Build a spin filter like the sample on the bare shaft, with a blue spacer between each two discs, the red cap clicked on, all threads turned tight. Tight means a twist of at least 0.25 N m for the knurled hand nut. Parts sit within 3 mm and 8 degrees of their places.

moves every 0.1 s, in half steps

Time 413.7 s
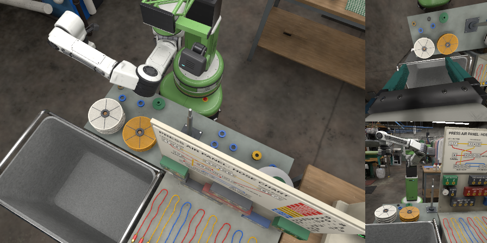C568 R400755419500600500590500457094e467721376

hold
B497501500
B490505500
B481510500
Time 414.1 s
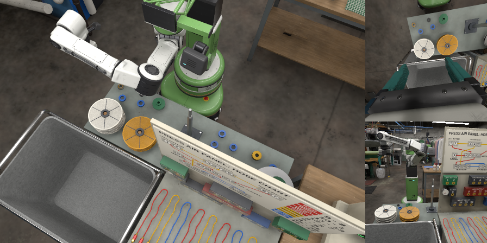C568 R403755421500600500590500457094e469721377

B472514500
B464518500
B457521499
B452524499
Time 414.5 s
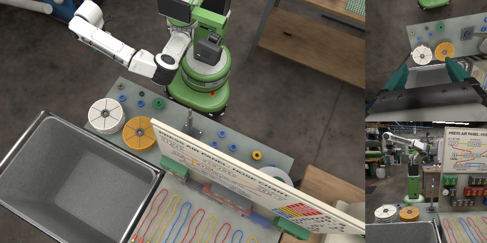C568 R418755433500600500590500457094e482721388

B449525500
B447526500
B448526500
B451525500
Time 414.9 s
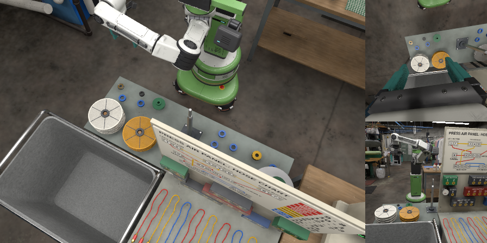C568 R438755449500600500590500457094e502721404

B455522500
B461519499
B468516499
B477511500
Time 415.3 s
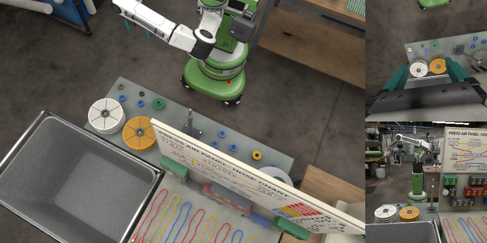C568 R452755460500600500590500457094e517721416

B487506500
hold
hold
B499501500
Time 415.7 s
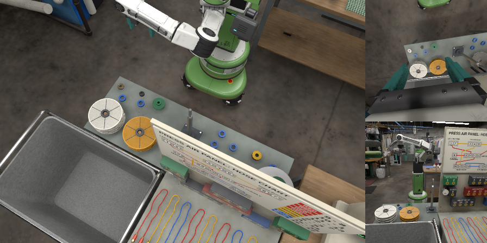C568 R453755461500600500590500457094e520721418

B498501500
B498501500
B497502500
B496502500
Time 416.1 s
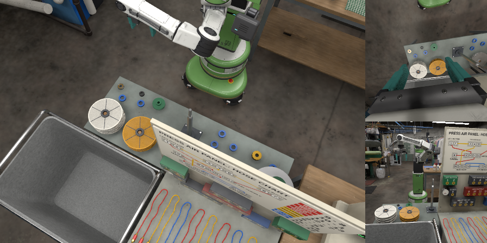C568 R455755462500600500590500457094e521721419

B495502500
B494503500
B493503500
B493503500
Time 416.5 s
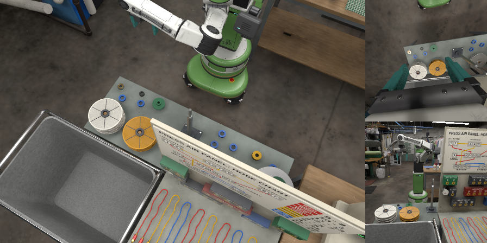C568 R457755464500600500590500457094e523721421

B493504500
B492505500
B491504500
B491504500
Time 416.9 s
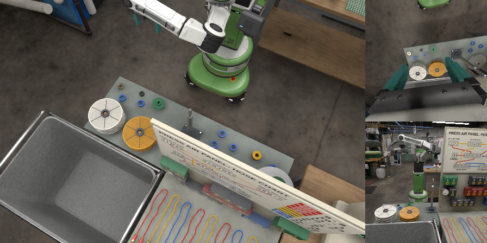C568 R460755467500600500590500457094e526721423

B491505500
B490505500
B490504500
B491504500
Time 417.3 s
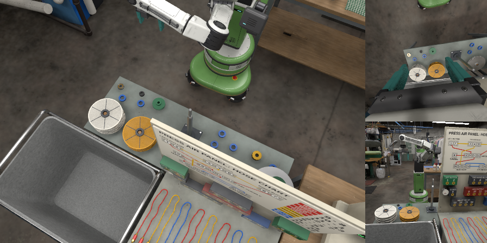C568 R464755470500600500590500457094e530721426

R500500500 B491505500
B490505500
B491505500
B491504500
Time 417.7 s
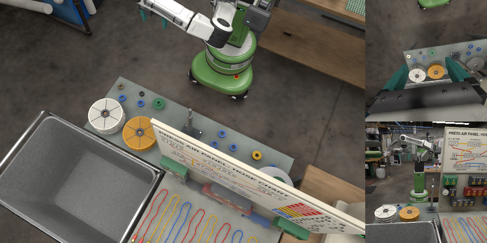C568 R468755472500600500590500457094e534721429

B491504500
B492504500
B493504500
B493504500
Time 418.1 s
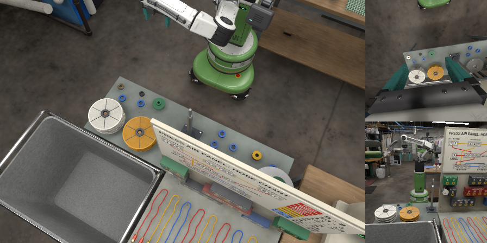C568 R471755475500600500590500457094e537721431

B493503500
B494503500
B495503500
B495502500
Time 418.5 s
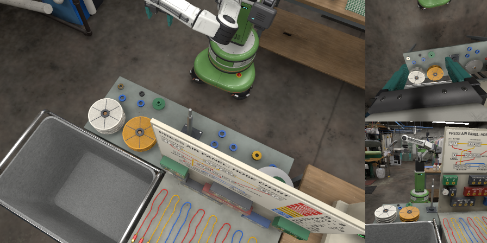C568 R473755476500600500590500457094e539721433

B496502500
B497502500
B498501500
B498500500
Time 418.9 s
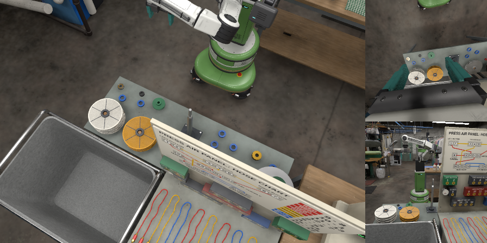C568 R474755477500600500590500457094e540721434

hold
hold
hold
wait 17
R500506500e500506500
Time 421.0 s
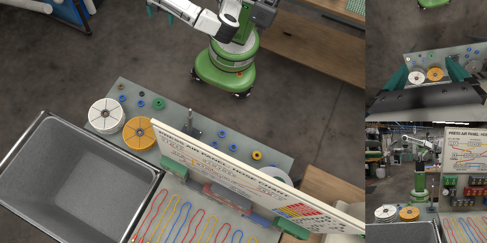C568 R474755478500600500590500457094e541721434

R500518500e500518500
R500534500e500534500
R500546500e500544500
R502556501e500552497
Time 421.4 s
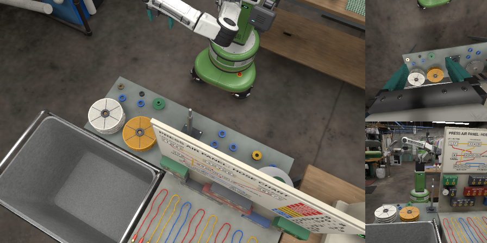C568 R474762477500600500590500457094e541727434

R502550501e500548497
R500540500e500542500
R500538500e500540500
R500540500e500540500
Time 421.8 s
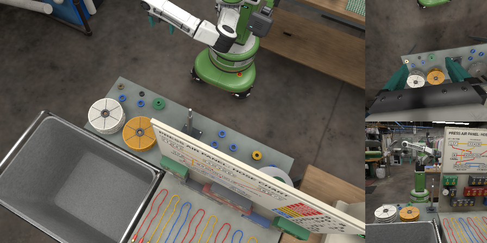C568 R474772477500600500590500457094e541737434

R500538500e500540500
R499538502e499540502
R499536502e499540502
R500528500e500534503
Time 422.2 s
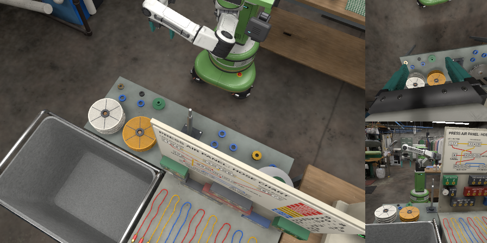C568 R474780478500600500590500457094e540745434

R502514501e500518503
hold
R500500500
hold
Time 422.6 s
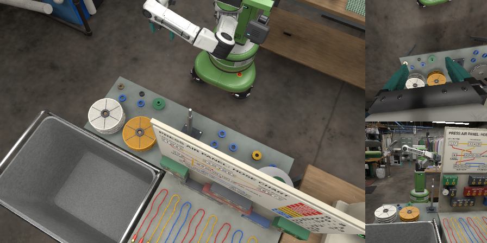C568 R474782478500600500590500457094e540747434

hold
hold
R499498502502502501500
R495496509501506506500e494510498
R491492514501512508500e489518494
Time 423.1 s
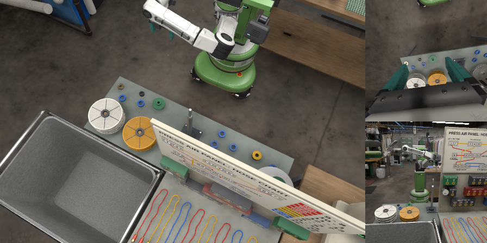C568 R474782478498600501589502455094e540748434

R493494512501510508500e489516494
R495496506
hold
hold
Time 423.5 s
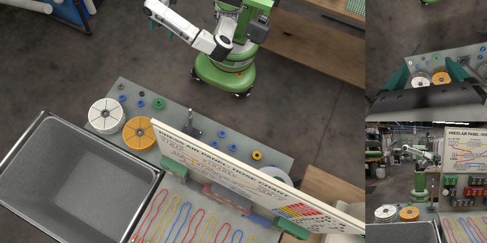C568 R473781480495600501587505451094e539750433

hold
R500496500
R500484500e500484500
R502466501e500466500
R502454501e500454500
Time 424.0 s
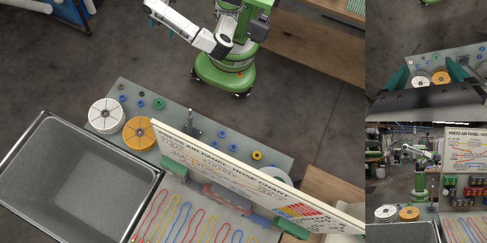C568 R473777480495600501587505451094e539747433

R500450500e500454500
R500454500e500456500
R500464500e501462498
R500482500e501478498
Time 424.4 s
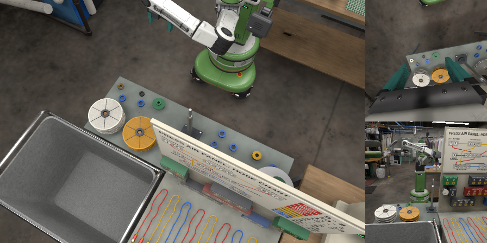C568 R473768480495600501587505451094e539737433

hold
hold
hold
hold
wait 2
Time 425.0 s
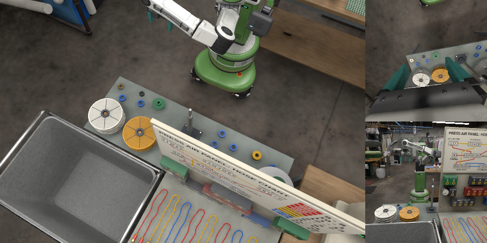C568 R473767480495600501587505451094e539737433

R500500500500502500500
R499504494500504500500
R499508489500506500500
R498514483499508502500e511508493
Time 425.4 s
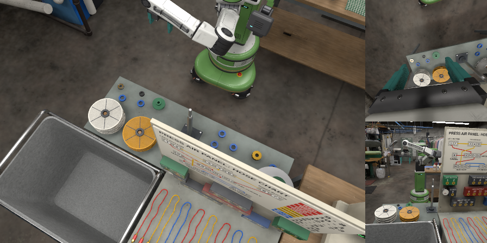C568 R473768478495600501585505448094e539738433

R496518479497512503500e513510493
R496522473497514503500e515514491
R497528469497516503500e517520488
R498530465497520503500e520520488
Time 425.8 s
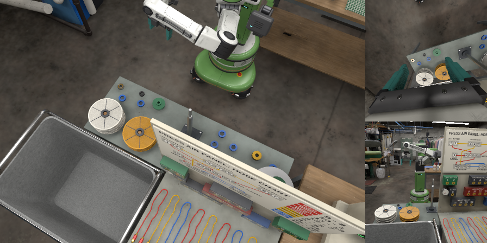C568 R472774472492600500579506439094e542741431

R499534460496522505500e521526486
R500540456495526503500e525530485
R499544453495528503500e527532486
R502548450493530505500e531534487
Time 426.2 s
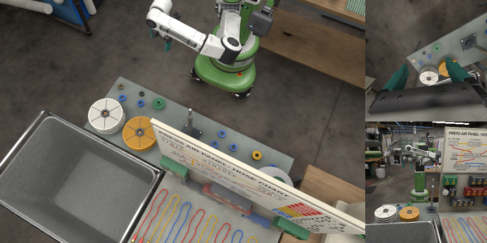C568 R471782463490599499566506425094e547747428

R504552447492532504500e534534486
R506554445491536505500e537538486
R508556445489538504500e540544486
R513560443489540504500e540548489
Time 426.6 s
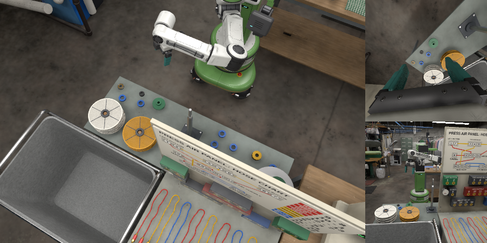C568 R473795451486599495543502410094e555755425

R515564443487542503500e543548491
R518566443486544501500e548550492
R521566445486546501500e547546497
R523568446483546502500e547548499
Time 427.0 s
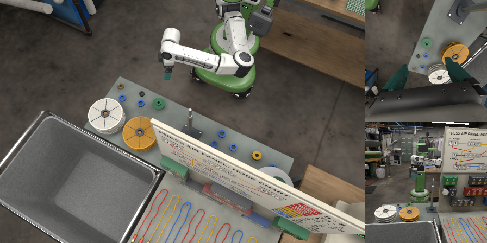C568 R477809439482598491512493401094e564766423

R526570449482548500500e550554502
R526570452482550500500e549558503
R528568453480550499500e553556507
R531566456478552498500e552552512
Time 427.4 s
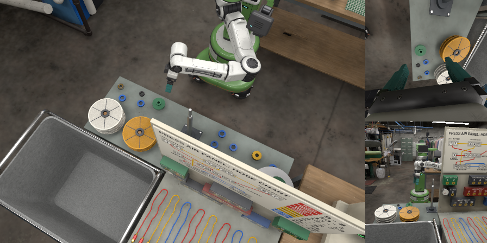C568 R483824429477596485476479405094e575777424

R534568458477552497500e554558516
R536562459475552495500e555552518
R537560461473550496500e556550523
R539556462473550496500e558548527
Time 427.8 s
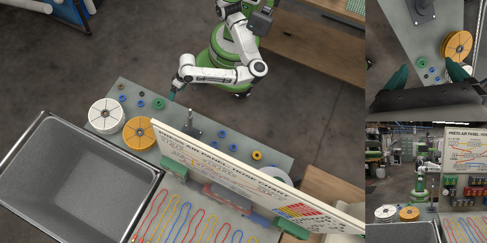C568 R490837420473593477442465426094e587789428

R540550463471550494500e557548531
R542546464468548492500e556550535
R542540467466546491500e557546538
R544536468465544489500e555538540
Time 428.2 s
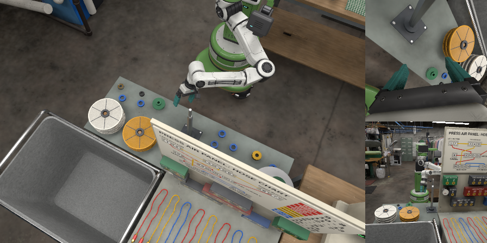C568 R499847412468588466420456460094e599799435

R544530468465540489500e553538543
R544524471464538487500e549538545
R541520474466536485500e547536546
R539516477466534485500e545534547
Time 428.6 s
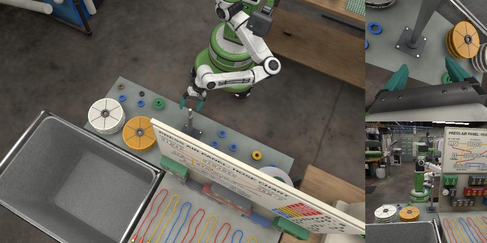C568 R508852406465581453409458496094e609807444

R538512479466532485500e539532547
R535508482467530484500e536528545
R534506484468526482500e530526542
R531504487470524483500e526526541
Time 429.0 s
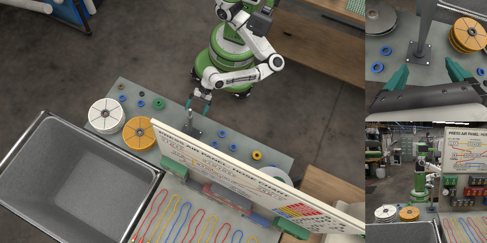C568 R515854403463573442407472524094e617813454

R527502489473522483500e523524539
R524500489476518485500e519522536
R522498492479516485500e515518533
R518498494480514486500e513516529
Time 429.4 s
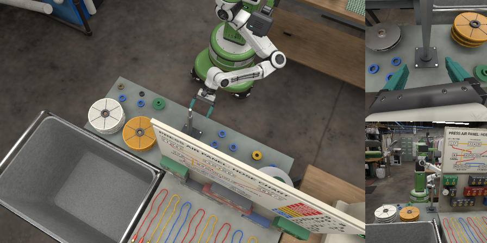C568 R520854400463566435409488540094e622817461

R515498494483510489500e511514524
R514498496486508491500e509512520
R510496498489508491500e507510516
R507498498492506494500e503508513
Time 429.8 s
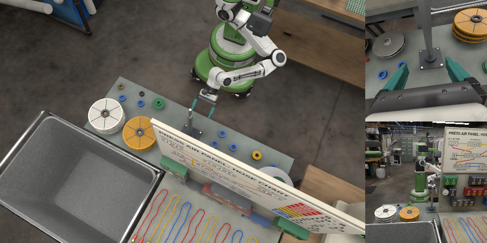C568 R523853399463562431411498546094e624820466

R504498498495502496500
hold
R500500500498500499500
hold
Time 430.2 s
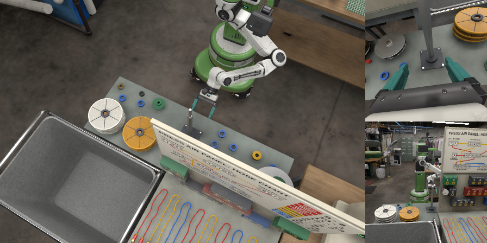C568 R523853399463562430412500547094e624820467

hold
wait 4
Re498514509
Re490540525
Re484558536
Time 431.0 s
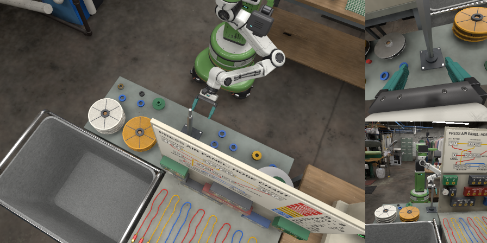C568 R523853399463562430412500547094e623824469

Re477562538
Re473562540
Re467560538
Re466560539
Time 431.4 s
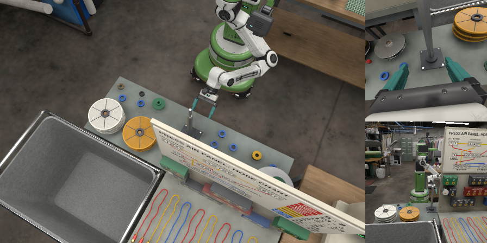C568 R523853399463562430412500547094e617837477

Re467550535
hold
hold
hold
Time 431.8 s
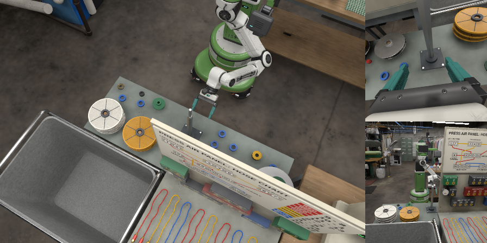C568 R523853399463562430412500547094e613843481

hold
R506500489500498500500e509488489
R513502472500496500500e521468471
R523504446500492500500e531446453
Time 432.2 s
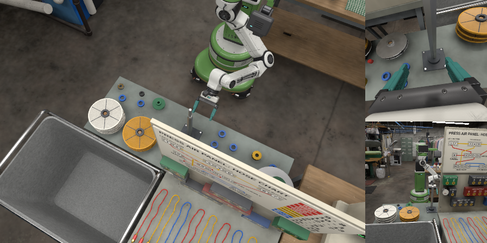C568 R525854395465562430411500545094e615840478

R530504424500490500473e518452453
R535506410500486500500e500470459
R537506404500486500500e487482461
R535506400500486500500
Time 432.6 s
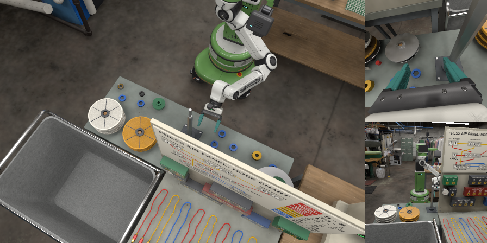C568 R532855376472562427407500536080e616832469

R533508398499484502500
R529510397499484502500
R526510398500484500500
R526510398500484500500
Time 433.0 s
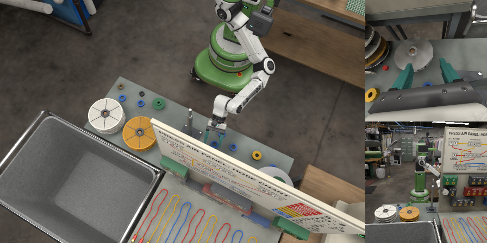C568 R538857354480562424403500525067e610828458

R526512398498484499500
R525516399498484499500
R522520400497484500500
R520530408499484502500
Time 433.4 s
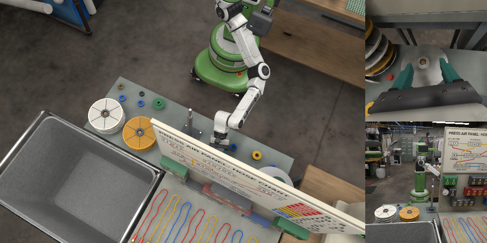C568 R543861332489562422401500514067e600822447

R517536421500486500500
R513534446498488499500
R508524468498492499500
R503514487
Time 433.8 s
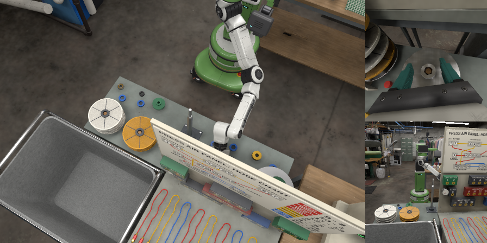C568 R545868322494562421400500507067e590820440

hold
hold
hold
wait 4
R500506497
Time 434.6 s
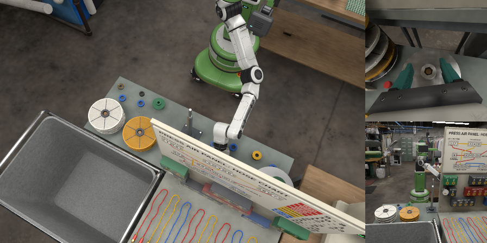C568 R545868322495561421400500507067e590820440

R499516494
R499528494
R501538493
R501542493
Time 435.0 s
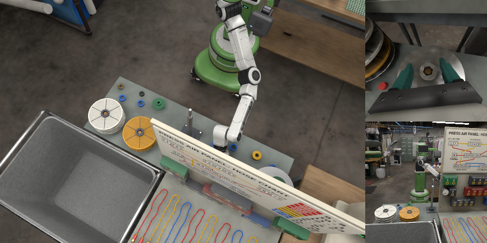C568 R545875320495562421400500507067e587821439

R498538496500500500460
R500526500500500500460
R500514500500500500460
R500506500
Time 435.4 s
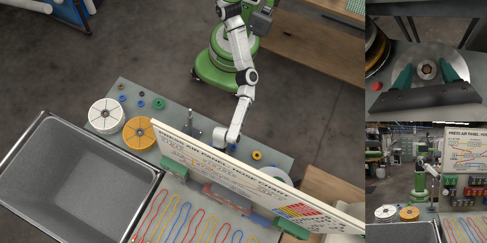C568 R545880320495562421400500507065e584822439

hold
R500500500500500500460
R500500500500500500460
R500500500500500500490
R500500500500500500490
R500500500500500500490
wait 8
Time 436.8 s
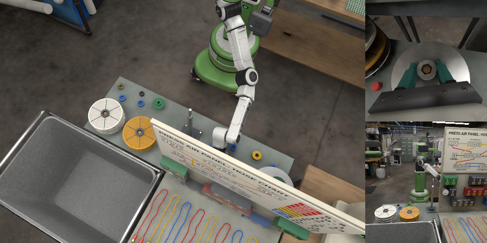C568 R545880320495562421400500507049e583822439

R500490500
R499474502
R497442503
R495418509
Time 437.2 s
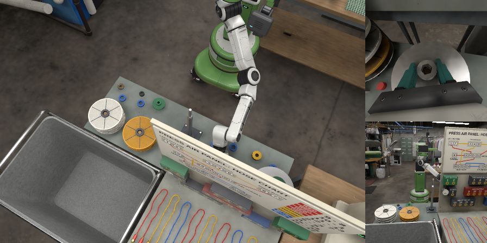C568 R544872321495562422400500507049e586821439

R491400518
R485392524
R481388526
R479390529
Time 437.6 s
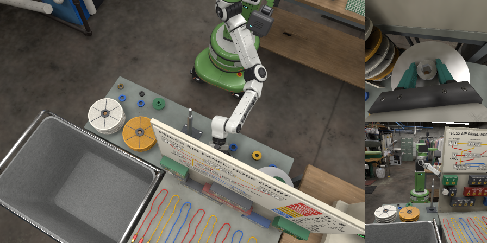C568 R541851326495562422400500507049e594816439

R479388532
R478390534
R478392534
R475392534
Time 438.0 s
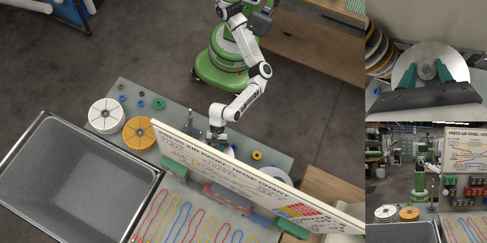C568 R537829333495562422400500507049e598808438

R477390535
R474392538
R473392540
R470394543
